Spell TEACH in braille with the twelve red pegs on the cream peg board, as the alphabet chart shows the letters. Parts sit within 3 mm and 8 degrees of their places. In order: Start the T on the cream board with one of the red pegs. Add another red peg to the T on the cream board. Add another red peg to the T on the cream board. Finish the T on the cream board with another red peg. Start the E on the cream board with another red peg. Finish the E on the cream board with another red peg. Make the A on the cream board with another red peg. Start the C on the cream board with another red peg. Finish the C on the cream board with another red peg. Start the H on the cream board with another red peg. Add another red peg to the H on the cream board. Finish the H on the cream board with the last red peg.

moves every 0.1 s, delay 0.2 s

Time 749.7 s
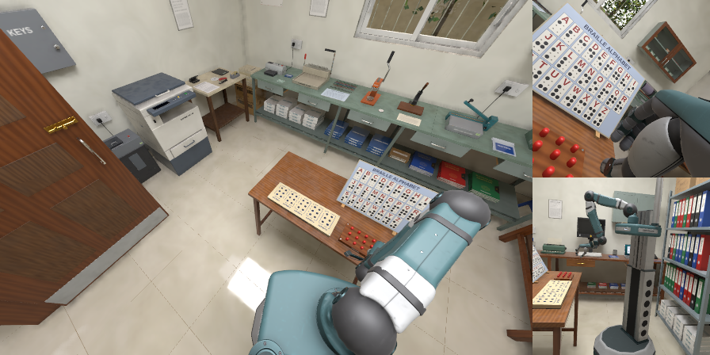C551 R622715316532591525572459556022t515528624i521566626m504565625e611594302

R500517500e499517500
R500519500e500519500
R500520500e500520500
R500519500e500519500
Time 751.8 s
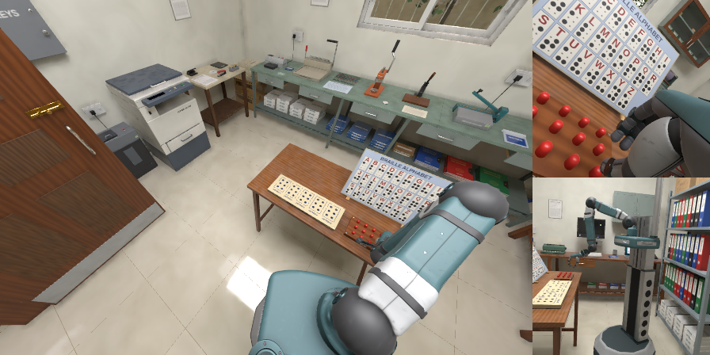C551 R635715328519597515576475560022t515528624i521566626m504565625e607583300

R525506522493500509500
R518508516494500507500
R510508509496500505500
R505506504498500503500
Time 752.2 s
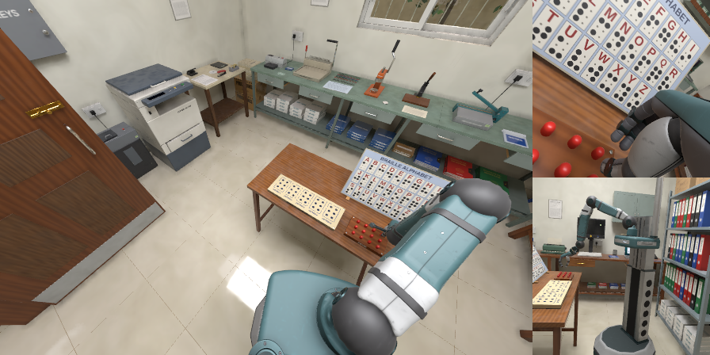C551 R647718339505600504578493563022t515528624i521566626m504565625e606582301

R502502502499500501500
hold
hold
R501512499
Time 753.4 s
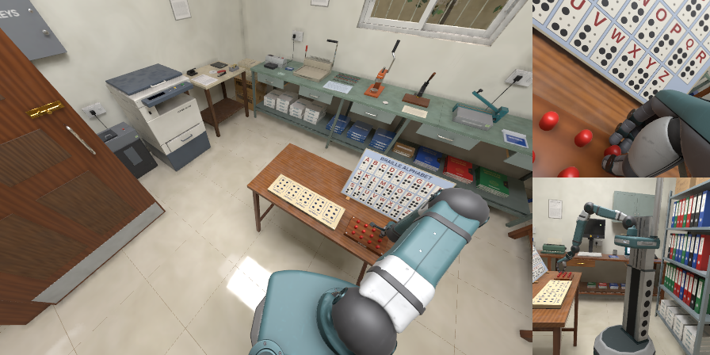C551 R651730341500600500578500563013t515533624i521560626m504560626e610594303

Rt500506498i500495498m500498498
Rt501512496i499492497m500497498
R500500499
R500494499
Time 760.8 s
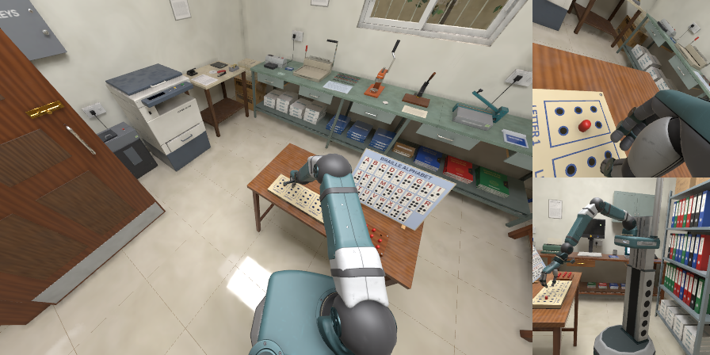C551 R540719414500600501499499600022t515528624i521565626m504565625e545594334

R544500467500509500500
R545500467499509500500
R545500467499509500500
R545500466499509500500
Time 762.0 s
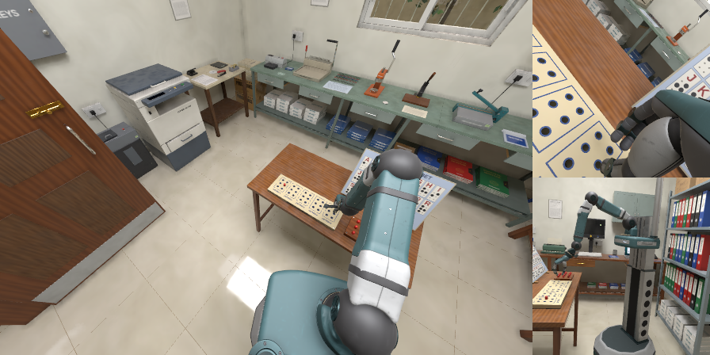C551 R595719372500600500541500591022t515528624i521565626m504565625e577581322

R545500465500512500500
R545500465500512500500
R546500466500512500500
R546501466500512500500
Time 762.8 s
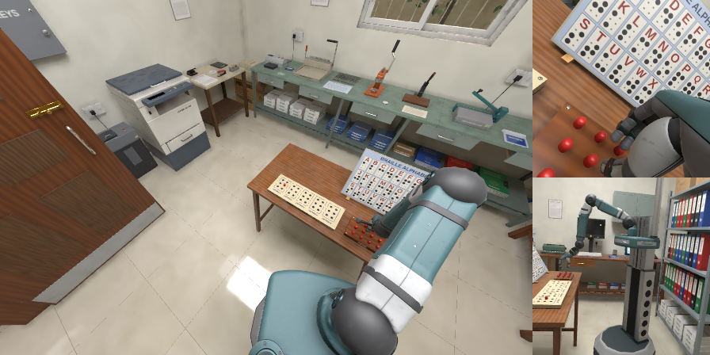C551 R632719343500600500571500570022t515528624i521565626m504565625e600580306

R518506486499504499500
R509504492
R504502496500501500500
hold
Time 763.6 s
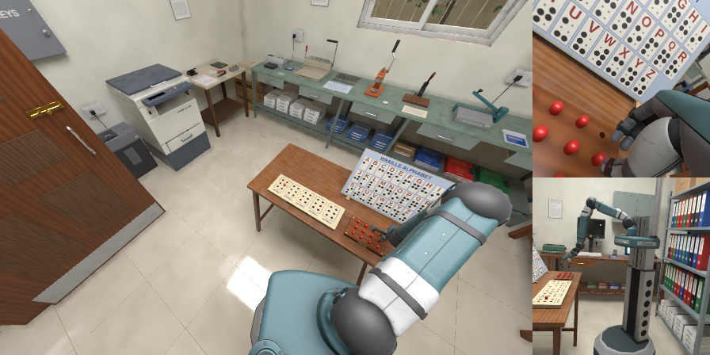C551 R645722333500600500579500561022t515528624i521565626m504565625e608583300

R500519500
R500517500t500505500i500494500m500495500
R500512500
R500507500t500505500i500494500m500495500
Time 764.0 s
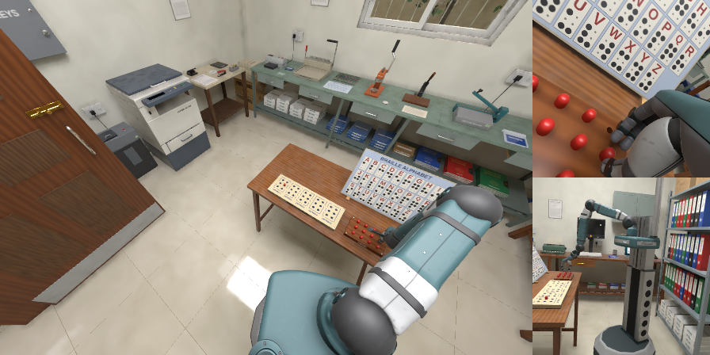C551 R645728333500600500579500561022t515528624i521565626m504565625e609588301

R500503500t500504500i500494500m500495500
Rt500504500i500499500m500495500
Rt500499500m500495500
Rt500503499i500494498m500499499
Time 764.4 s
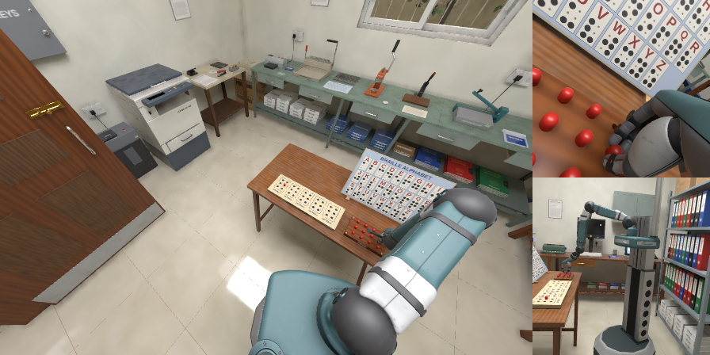C551 R645731333500600500579500561011t515534624i521559626m504559626e610592301

Rt501508497i499490497m500498498
Rt501514495i499488496m501497497
R499494500t501514495m501496498
R499488500
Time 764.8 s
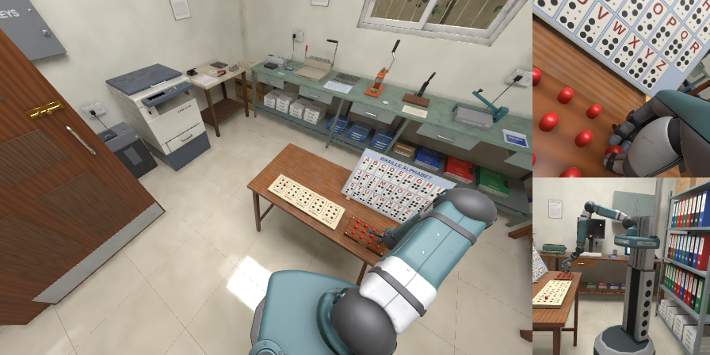C551 R645731333500600500579500561009t515534624i521558626m504558625e610592301

R500483499
R500480499
R498478502500499500500
R492478506500498500500
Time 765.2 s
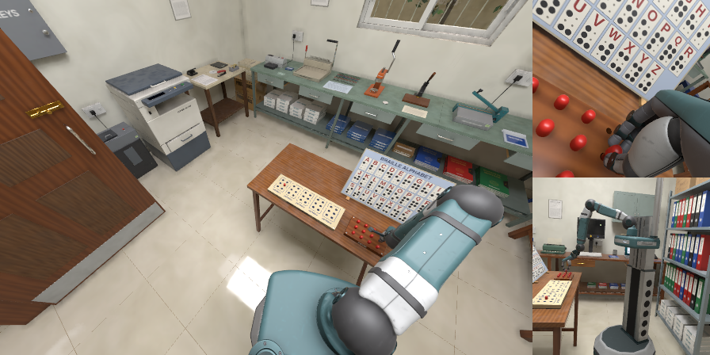C551 R645725333500600500579500561008t515535624i521558626m504558625e609588301

R478484515500494500500
R464492524500490500500
R456498530500488500500
R454500533500488500500
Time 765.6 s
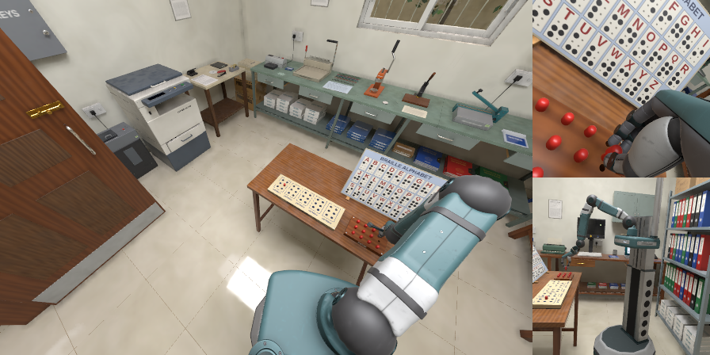C551 R638717338500600500575500566008t515535624i521558626m504558625e604580301

R453500533500488501500
R453500533500487500500
R452500533500487500500
R452500533500487500500
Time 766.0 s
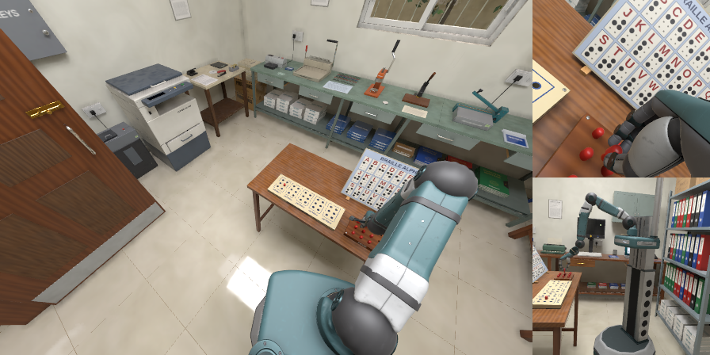C551 R620717351500600500562500578008t515535624i521558626m504558625e595578310

R452500533500487501500
R452500533500488501500t503512496i499489496m500495498
R452500533501488500500
R451500533501488500500
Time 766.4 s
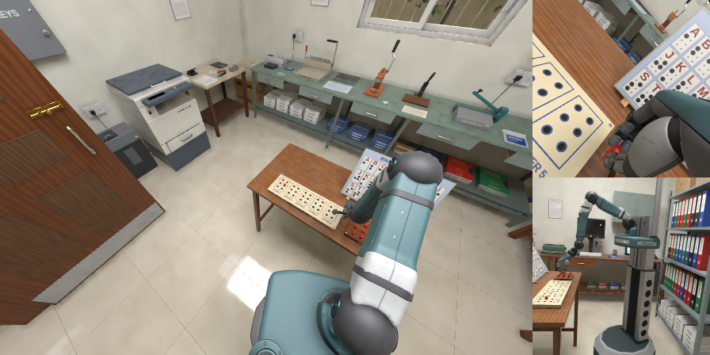C551 R600717364500600499546500589008t515535624i521558626m504558625e582578319

R451500533500488500500
R452500532500488500500
R452500532500489500500
R452500532500489501500
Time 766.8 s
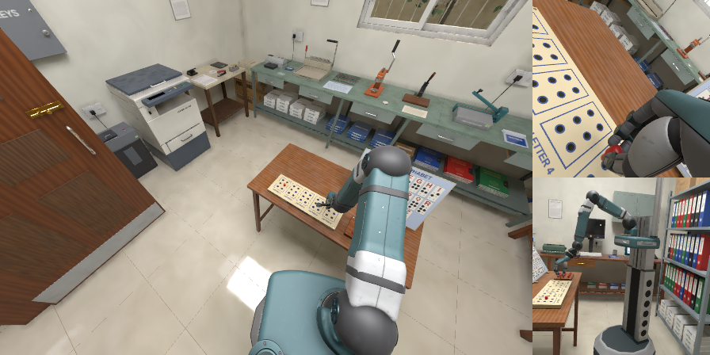C551 R580717378500600500529500596008t516535624i521558626m504557625e570580325

R452499532500490500500
R452499532501490500500
R452500532501490500500
R452500532500491500500
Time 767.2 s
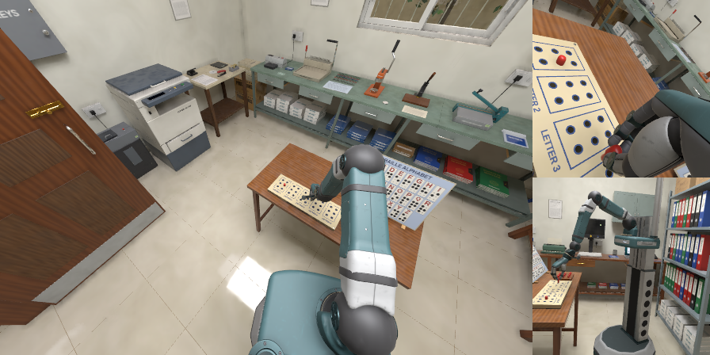C551 R561717392500600500513500599008t516535624i521558626m504557625e558583329

R452500531500491500500
R452499531501492500500
R453500531501492500500
R453500531500492500500
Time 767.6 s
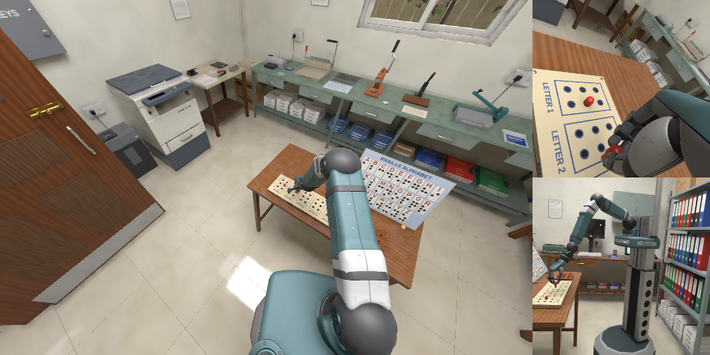C551 R541717406500600500499500600008t516535624i521558626m504557625e546588332

R457502528500493500500
R463503524501495501500
R473505518501496501500
R482506512
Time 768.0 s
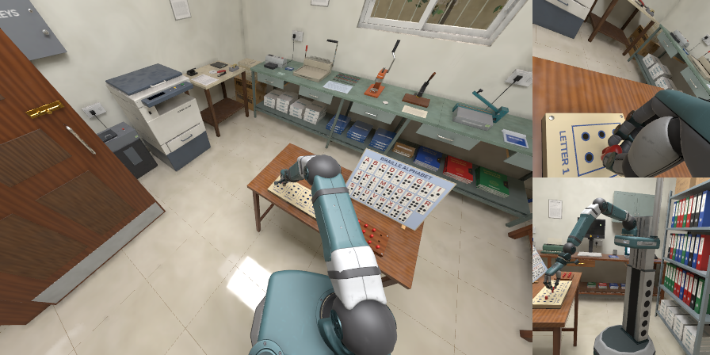C551 R522718418500600499488501599008t516535624i521558626m504557625e537596334

R491507506
R497507501
R499505499
hold
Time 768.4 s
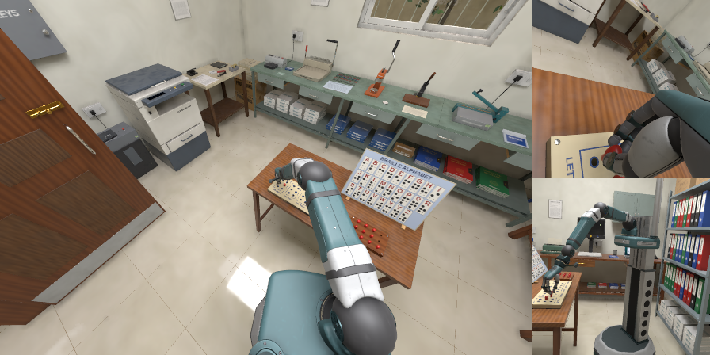C551 R516721423500600500485500599008t516535624i521558626m504557625e533603335

hold
Rt501513496m500497498
hold
hold
R501500500
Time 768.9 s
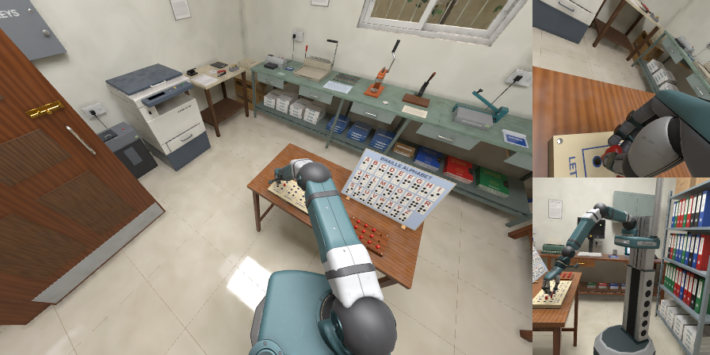C551 R515722423500600500485500599008t516535624i521558626m504557625e533604335

hold
hold
hold
R500506501
R500512501
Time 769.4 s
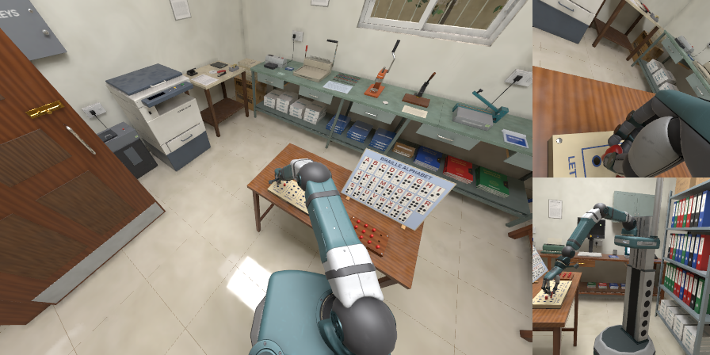C551 R516722423500600500485500599008t515535624i521557626m504558625e533604335

R500515500
R500512500
R500507500
hold
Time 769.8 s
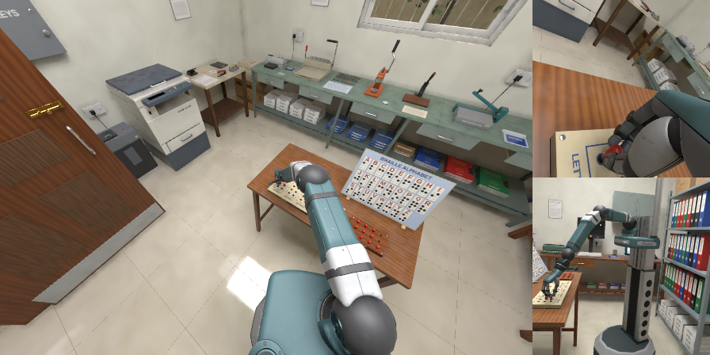C551 R516726423500600500485500599008t515535624i521557626m504558625e533608336

hold
hold
R500505500t501506498i500494498m500498499
R500510499t501500500i500499500m500499500
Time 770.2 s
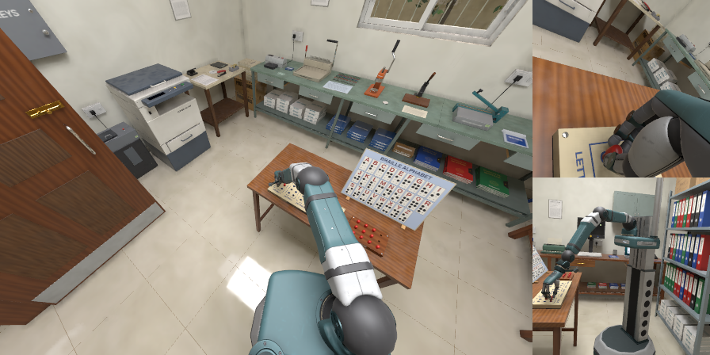C551 R516728423500600500485500599008t515535624i521557626m504558625e533610336

R501509499t500498500i500502500m500502500
Rt500496500i500504500m500505500
R500500501i500504500
Rt500498500
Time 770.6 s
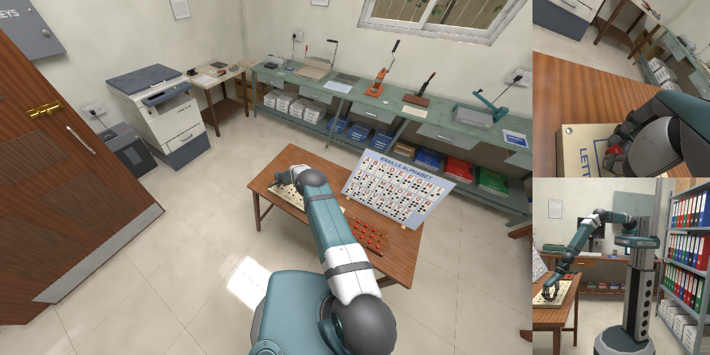C551 R516731423500600500485500599011t515533624i522559626m504559625e533613336

Ri500503499
R500498501m500501500
R500490501i499501500
R501481500
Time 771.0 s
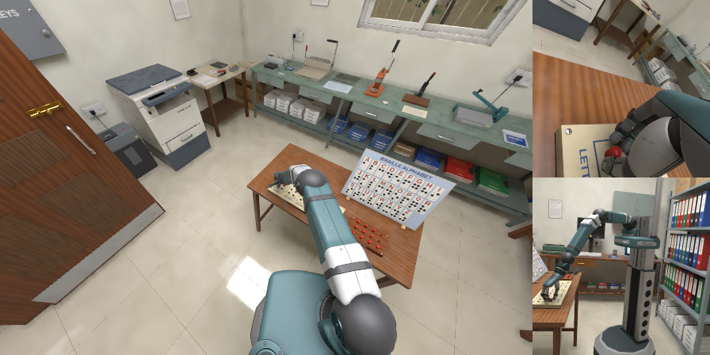C551 R516731423500600500485500599017t515530624i522563625m504563625e533613336

R503475497
R508474493500501500500t500498501i500502500m500502501
R522482483500503500500
R535492473499505500500t500498500
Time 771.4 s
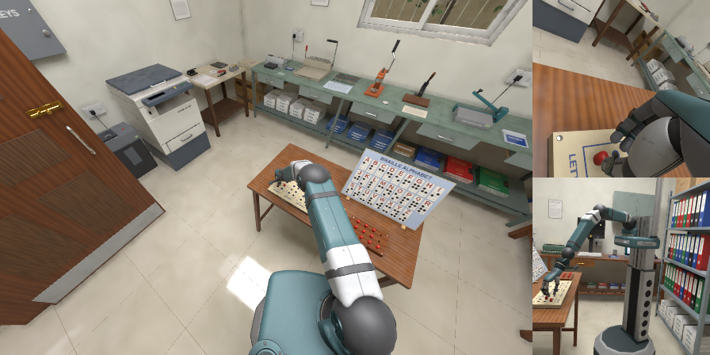C551 R517722423500600500486499599018t515530624i521564626m504563625e533606336

R542498468499506500500
R542499467500507500500
R542500467500507500500
R543500467499508500500
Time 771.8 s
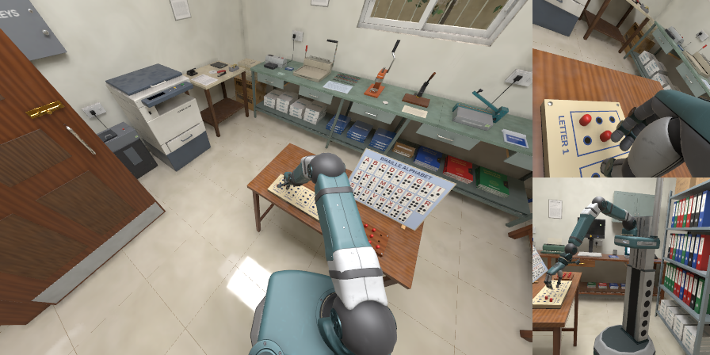C551 R531719411500600500493500600022t515528624i521566626m504565626e539594334

R544500467499508500500
R544500467499508500500
R543501467499508500500
R543501467500509500500
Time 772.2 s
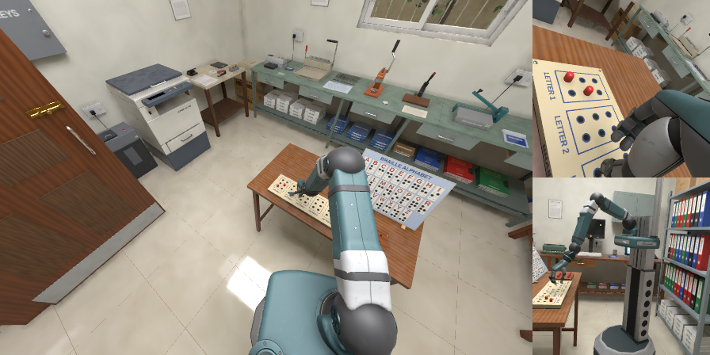C551 R549719397500600500505500600023t515528624i521566626m504565626e548586332

R544500467500510500500
R544500467500510500500
R544500467499510500500
R544500467499511500500
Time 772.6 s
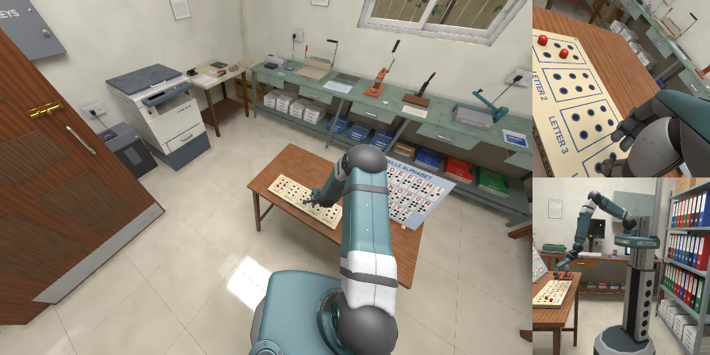C551 R566719383500600500519500598023t515528624i521566626m504565626e559582329

R544500467500511500500
R544500466500511499500
R544500466500512500500
R544500466500512500500
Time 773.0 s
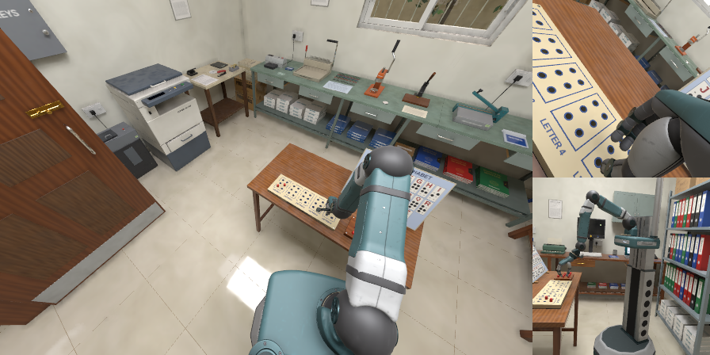C551 R584719369500600500535500594023t515528624i521566626m504565626e570580325

R544500466499512500500
R544500466499513500500
R544500466500513500500
R544500466500513499500
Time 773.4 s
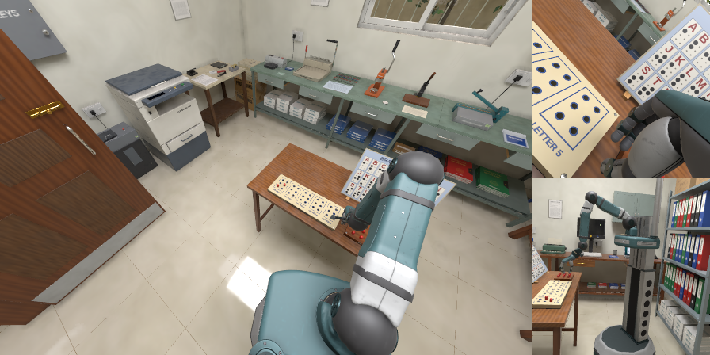C551 R602719355500600500551500586023t515528624i521566626m504565626e583579318

R544500466500513499500
R544500466500513500500
R544501465499513500500
R542502466499512500500
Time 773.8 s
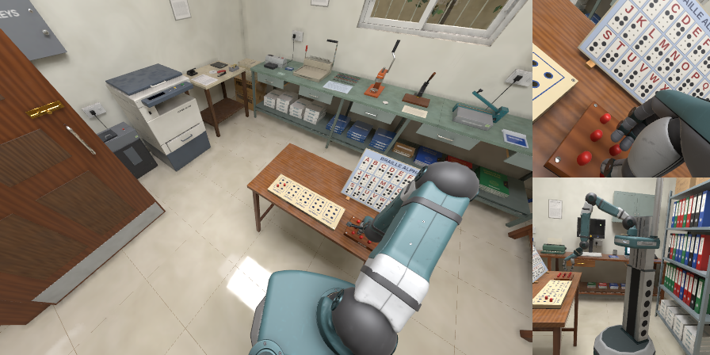C551 R620719341500600500567500574023t515528624i521566626m504565626e595578310

R535505471500510499500
R527507478500508499500
R518506486500505500500
R509504492
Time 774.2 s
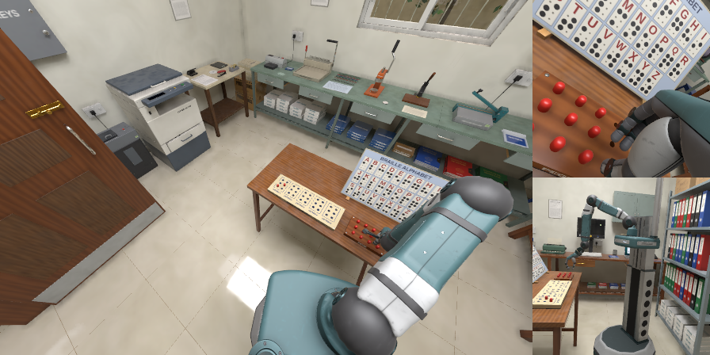C551 R635720328500600500578500562023t515528624i521566626m504565626e605580301

R504502497500501500500
hold
hold
hold
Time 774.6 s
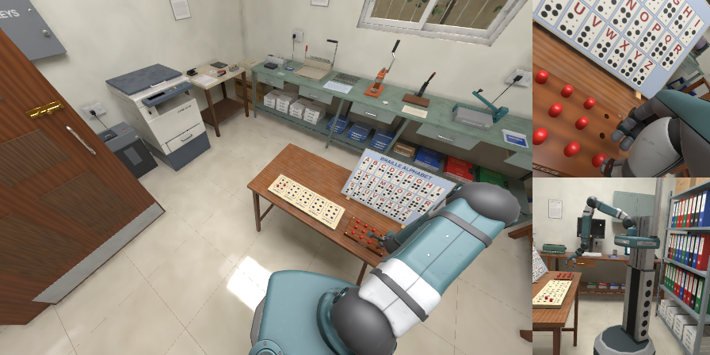C551 R639722326500600500581500559023t515528624i521566626m504565626e608582298

hold
R500508499
R500516500
R500518500
R500516500t500505500i500494500m500494500
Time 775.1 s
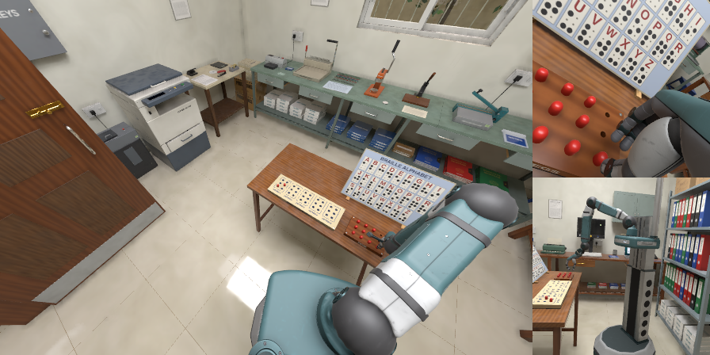C551 R639724325500600500581500559023t515528624i521566626m504565626e609583298

R499512500
R499508500i500494499m500494499
Rt500504500i500494499m500494499
Rt500504500i500495500m500495500
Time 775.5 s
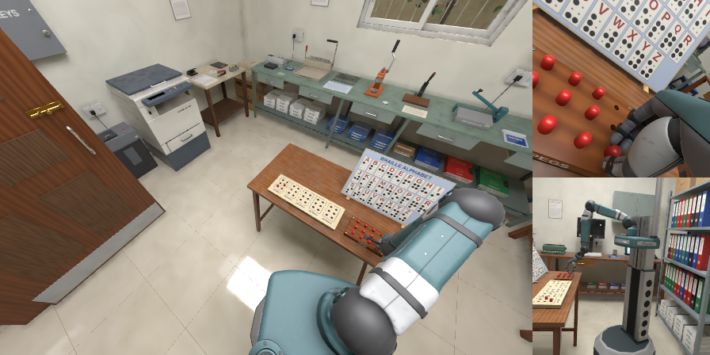C551 R639730325500600500581500559014t515532624i521561626m504560626e611589300

Rt500499500i500501500m501500500
Rt501505498i500498499m501499499
Rt501511496i500494497m500497498
Rt501512496i499493497
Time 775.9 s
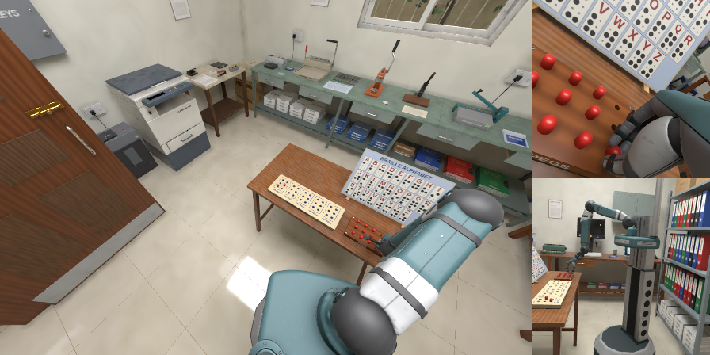C551 R639730326500600500581500559011t515532625i521559626m504558626e611590300

R500494500t501510497m500496498
R500488500t501510497i499492498m501495498
R500483499
R499480500
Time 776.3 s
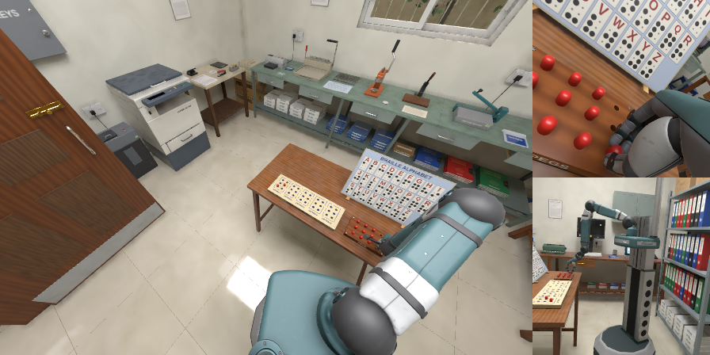C551 R639729325500600500581500559008t515535624i521558625m504558625e611589300

R497478502500499500500
R493478506500497500500t501511497i500492497
R481484518500493500500t501512497
R467493529500490500500t501512496
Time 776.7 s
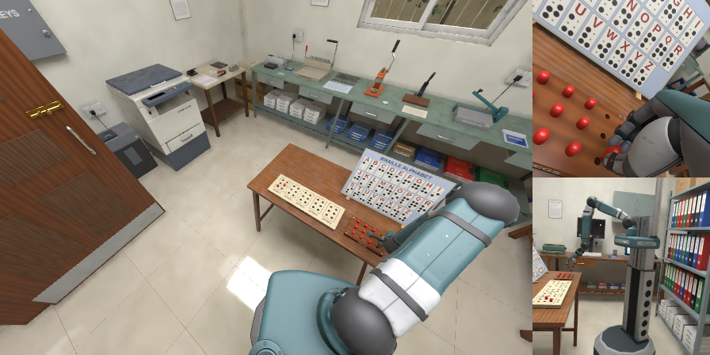C551 R638720326500600500580500560008t515534624i521558625m505557625e608582298

R460498535500487500500
R457500537500486500500
R456500538500486501500
R456500538500487501500
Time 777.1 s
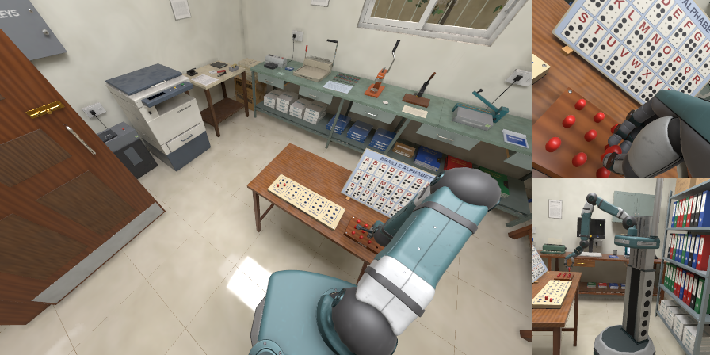C551 R625717338501600500570500572008t515535624i522557625m505557625e600577304

R456500539500487500500
R456500538501487500500
R456500538501487500500
R456500538500487500500
